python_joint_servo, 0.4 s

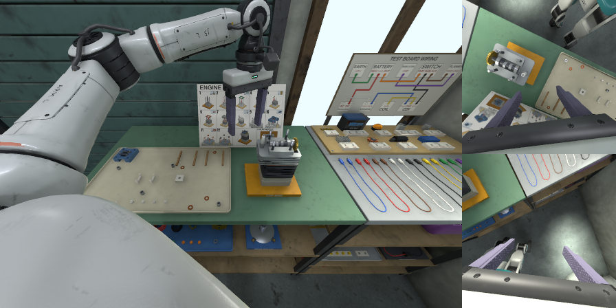R joints -27 129 46 102 -54 93 -142, 405 -302 299, 0 0 -100, 0 -100 0, 128. L joints 110 41 -93 81 -77 101 -71, 518 247 243, 1 0 -100, -92 39 -1, 92. Torso joints 389. Base. Head 34 42. Camera 139 47 505, 62 42 -67, 56 -83 0
right.servo_j([-0.477, 2.257, 0.798, 1.784, -0.941, 1.618, -2.486])
right.gripper.move(0.128)
left.servo_j([1.915, 0.707, -1.627, 1.417, -1.337, 1.770, -1.245])
left.gripper.move(0.092)
torso.move(0.389)
base.move(0.000, 0.000, 0.000)
head.move(0.593, 0.731)

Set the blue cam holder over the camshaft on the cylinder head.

right.servo_j([-0.477, 2.258, 0.798, 1.785, -0.941, 1.618, -2.485])
left.servo_j([1.906, 0.907, -1.649, 1.547, -1.368, 1.759, -1.015])
